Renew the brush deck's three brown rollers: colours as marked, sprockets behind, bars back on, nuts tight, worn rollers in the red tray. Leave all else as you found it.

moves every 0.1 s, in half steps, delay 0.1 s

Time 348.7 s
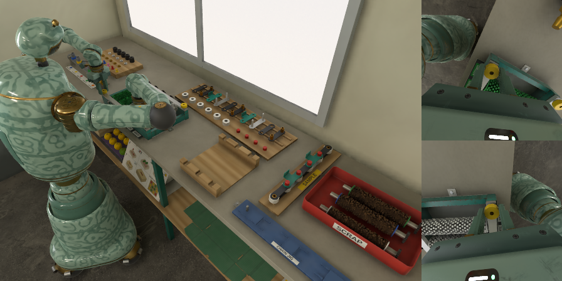C541 R423701510501600500425501434031e458641448 L353702583499600501567500575031e293631620

R498498500500620502500 L502500498496620499500
R498498500500620502500 L502500498496620499500
R498498502500618500500 L502500498498616498500
R498498502500620500500 L500500498500618498500e505476493
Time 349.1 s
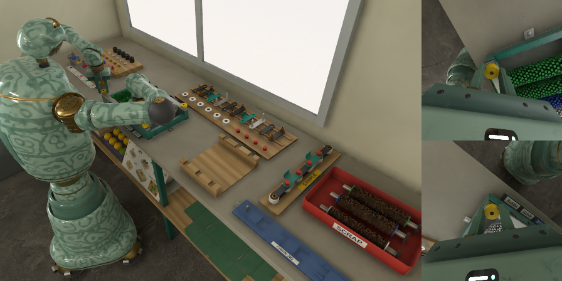C541 R423701510500600500402500519031e458636448 L353702583500600500600500494031e294628619

R500498502500618500500 L500500498500618498500
R500498502500618500500 L500500498498618498500
R500498500500610500500 L500500498498610500500
R500498500500568500500 L498500498498568500500
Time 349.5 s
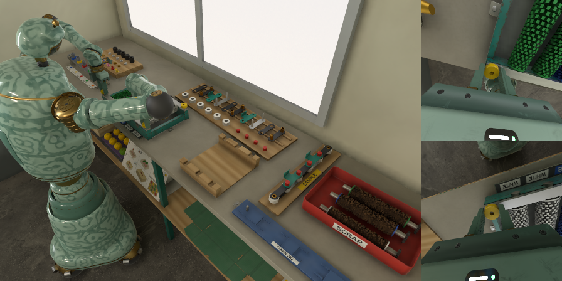C541 R422701510500600500451500587031e457630449 L353702583500600500560500420031e295623618

R502498500500524500500
hold
L498500498500500500500
hold
hold
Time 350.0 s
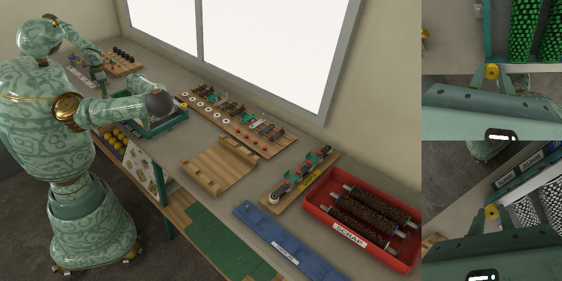C541 R422701510500600500461500592031e457630449 L353702583500600500550500413031e295623618

R500500500500500500500
hold
hold
hold
R500500500500500500500
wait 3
R500500500500490500510 L498500498498490500510
R500498500500448500508 L498500498498448500509
R500498500502404500500 L498500498500404500500
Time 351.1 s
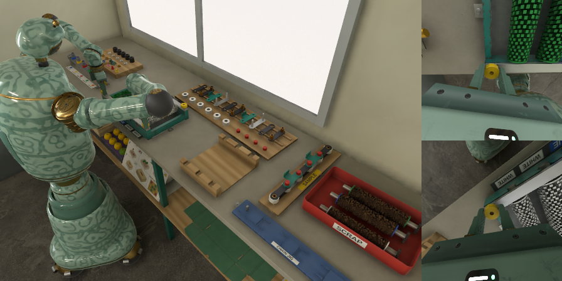C541 R422701511500600500454500589040e457631449 L353702583500600500557500418040e294624618

R500500500502386500500 L500498500500386500500
R500500498500384500500 L500498500500384502500
R500500498500382500500 L500500500500380502500
R500500500502382500500 L500500500502382500500e499510504
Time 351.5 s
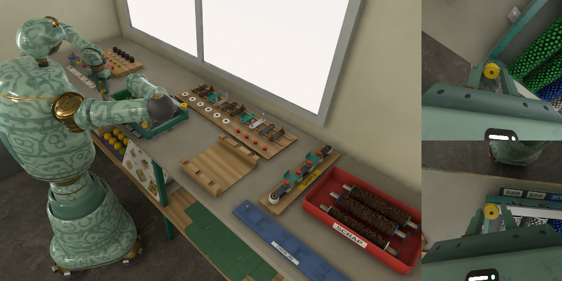C541 R422701511500600500403500524039e458636448 L353702583500600499599500489040e294628619

R498500500502382500500 L500498498502382500500
R498498498500382500500 L500498498500384500500
R500498500500382500500 L498500498500382500500
R500500500502382500500 L498500500500382502500
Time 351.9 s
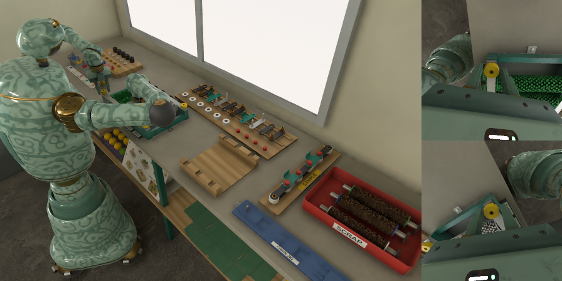C541 R422701511500600500421500439039e458641448 L353702583500600500571500570040e293631620

R500500498502382500500 L500500500500382502500
R500500498500384500500 L500500498502382500500
R498500500500382500500 L500500498502382500500e496510503
R498500500502382500500 L500500500500384502500
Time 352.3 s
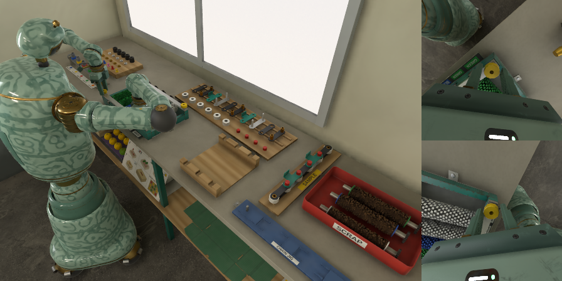C541 R423701510500600500498500400039e458646448 L353702583500600500488500599040e292635620

R500500500502384500500 L500498498500384502500
R500500500502384500500 L500500498500382502500
R500498500502382500500 L500500500500382500500
R498498498500382500500 L500500500502384500500
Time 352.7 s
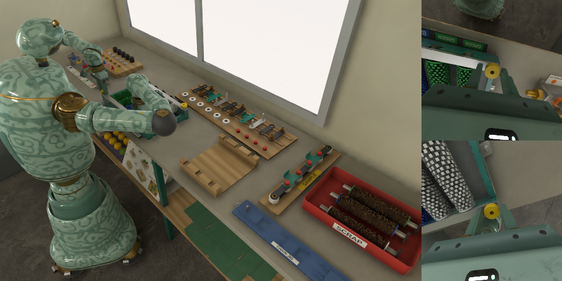C541 R423701511500600501577500436039e458651447 L353702583500600499415500553040e292640621

R498500498500382500500 L498498500502382502500
R500500500502384500500 L500500498500384502500e498514502
R500500500500384500500 L500500498500384500500
R498500498500382500500 L500500498500384502500
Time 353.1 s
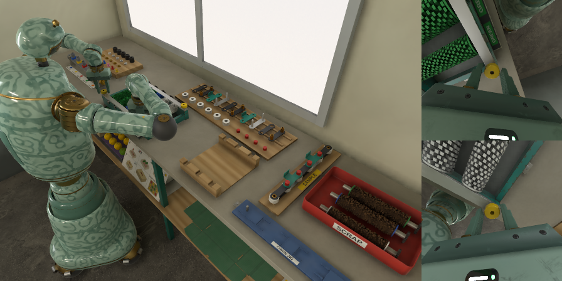C541 R423701511500600501598500520039e458657448 L353702583500600500405500468040e292644621

R498500498500382500500 L500500500500382502500
R500500498500390502500 L500498500500388500500
R500500500500428502500 L500498500500426500500
R500500500502478500483 L498500498500480500483
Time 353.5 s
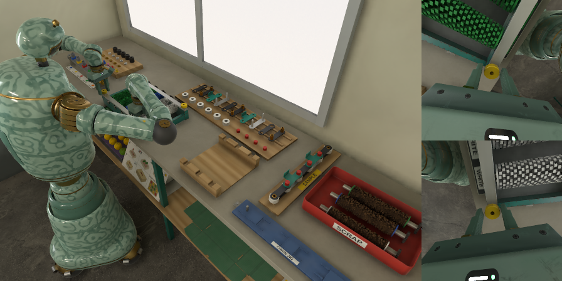C541 R423701510500600500551500586039e457662449 L353702583500600500461500408040e292648621

R500498500500542498500 L500500500500542500500e504486499
R498498498498594500500 L500500500500592500500
R498498498500614500500 L500498500500614498500
R498498498500618500500 L500498500500620498500
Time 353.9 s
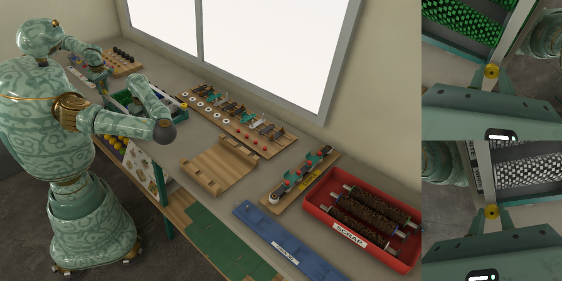C541 R423701511500600501581500559031e457658448 L353702583500600500427500431030e292645621

R498498498498618500500 L500498500500618498491
R498498498498620500500 L500498500500618498500e498474500
R498498498498620500500 L500498500500618498500
R498498498498620500500 L500498500498618498500
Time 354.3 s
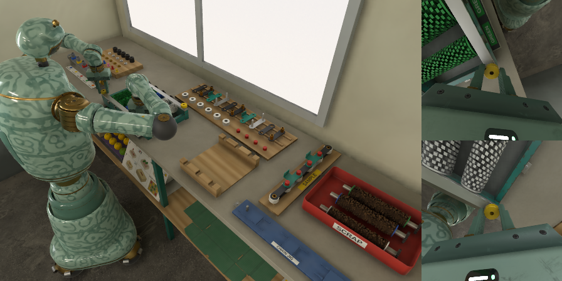C541 R423701511500600501597500474031e458652448 L353702583499600500401499514030e293640621

R498498498498620500500 L502498500498618498500
R498498498498618500500 L502498500498618498500
R496498499498618500500 L502498500497618496500e501478496
R496498499498618500500 L502498500497616496500
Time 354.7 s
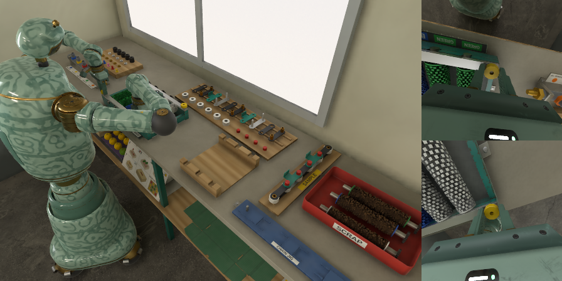C541 R423701511500600501540501408031e458646447 L353702583499600500449499586030e293636621

R496498499498620502500 L502498500497618496500
R496498499498618502500 L502498500497618496500
R496498499498620502500 L502498500497618496500
R496498501498618502500 L502498500496616499500e501478496
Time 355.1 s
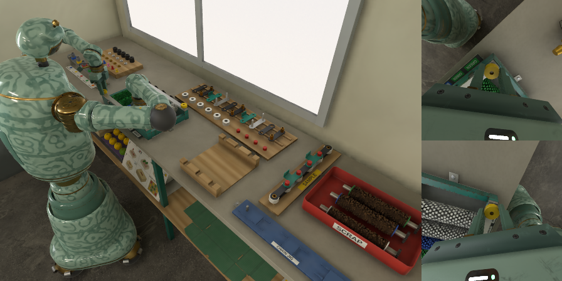C541 R423701510501600501453501412031e458641447 L353702583499600501536499593030e293632620

R496498501498618502500 L502498500496618499500
R498498500498620502500 L502498498498620498500
R498498500498620502500 L502498498498618498500
R498498500498618502500 L502498498498616500500
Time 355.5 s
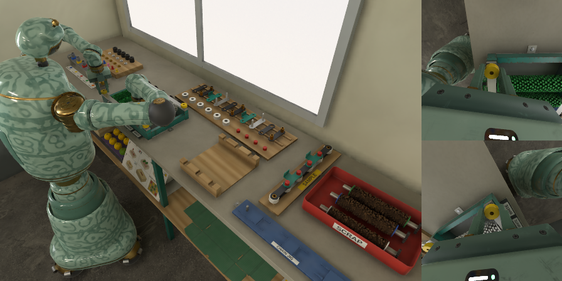C541 R423701510501600500402501481031e458636448 L353702583500600500595500531030e294628619

R498498500500620502500 L500498498498620500500
R500498500500618500500 L500498498498620498500
R498498498500620500500 L500498498498622498500e505480493
R498500500500614500500 L500500500500612500500
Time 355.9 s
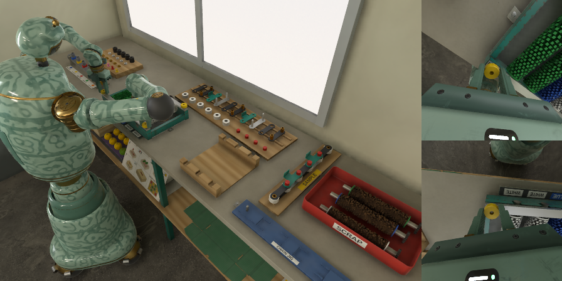C541 R423701511500600500423500564032e457631449 L353702583500600499584499446032e294625618

R500500500500574500500 L500500500500572500500
R500498500500524500500
L500498500500506500500
hold
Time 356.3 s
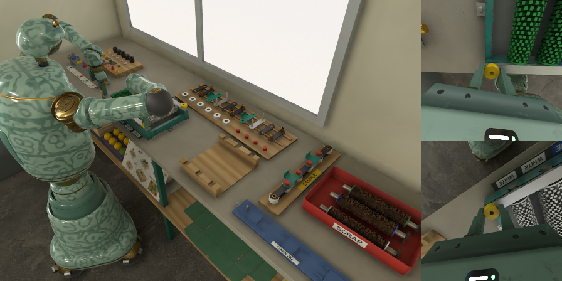C541 R423701511500600500456500590031e457629449 L353702583500600499555500416031e295624618

R498498498500506500500 L498498500500508500500
R498498498500520500500 L498498500500530500500
R500498500500530500500 L498498498500550500500
R500498500500522500500 L498500498500538500500
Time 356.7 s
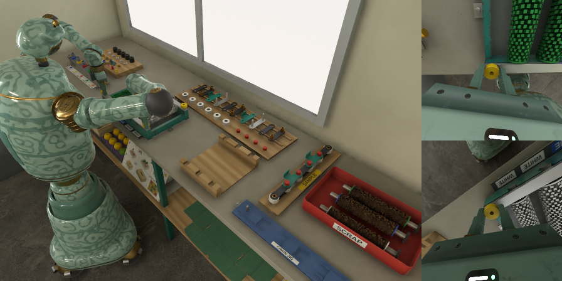C541 R422701510500600500464500593031e457629449 L353702583500600499542500409031e295623618

R500498500500510500500
hold
hold
R500498500500502500517 L500500500500502498518
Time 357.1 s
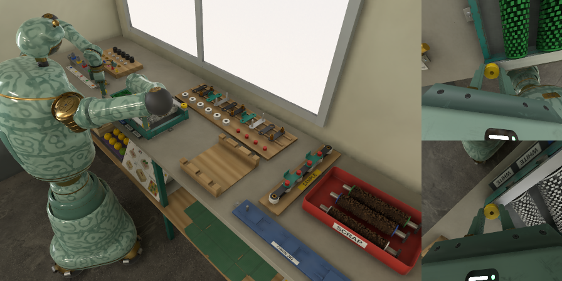C541 R423701511500600500470500595031e457629449 L353702583499600500532500405030e295623618

hold
L500500500500502500500
hold
R500488498 L498486498
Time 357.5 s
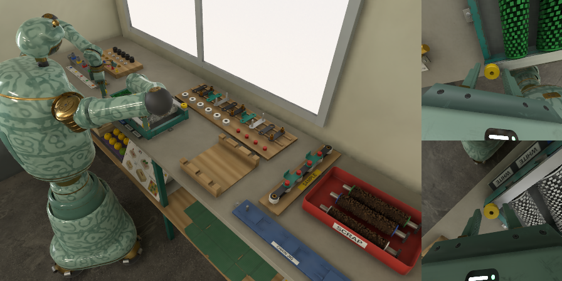C541 R423701511500600500471500596048e456628449 L353702583500600500531500405048e295623618

R498466498 L498464500
R503444493 L495444505502500498500
R514428486 L486430512
R524424474 L476424524
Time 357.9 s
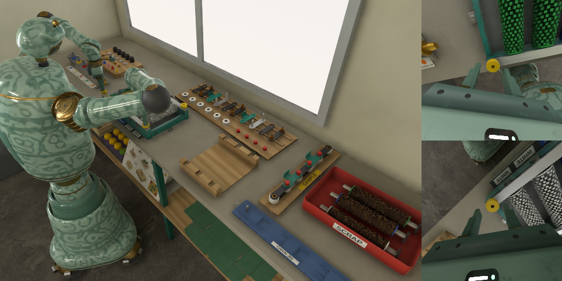C541 R424690509500600500471499596048e455623445 L352691584501600500531500405048e289618616

R531428465 L467428534
R531440467 L467440532e443490483
R526456473 L474456527e457490485
R516474483 L483474517
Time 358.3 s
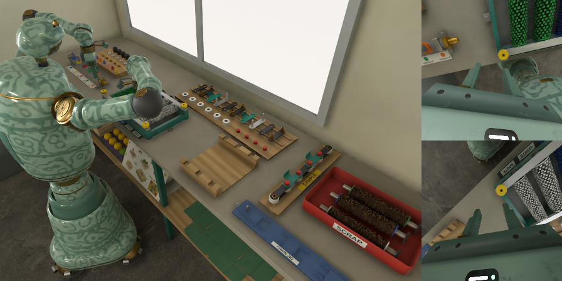C541 R430677502500600501470499596048e451621433 L345678591501600500531500405048e276616612

R507490493 L493488507
R502498498
hold
hold
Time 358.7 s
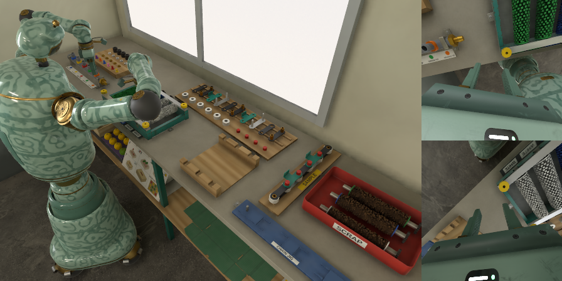C541 R431676501500600500470500596048e451620432 L344676592501600500531500405048e275616612

hold
hold
hold
hold
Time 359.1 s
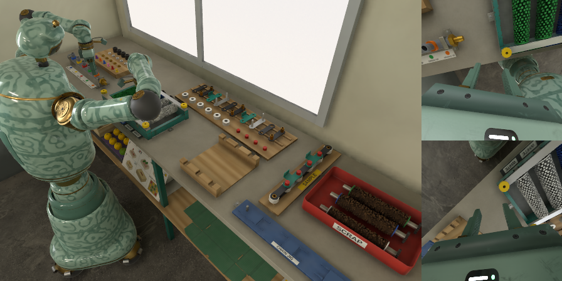C541 R431676501500600500470500596048e451620432 L344676592501600500531500405048e275616612

hold
hold
hold
hold
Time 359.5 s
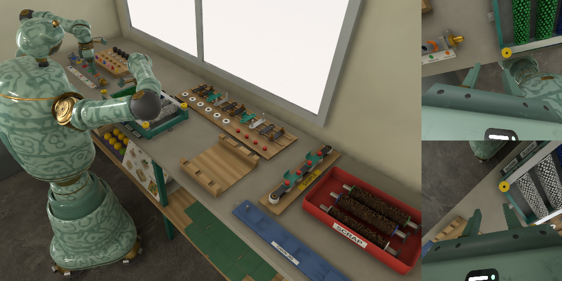C541 R431676501500600500470500596048e451620432 L344676592501600500531500405048e275616612

done
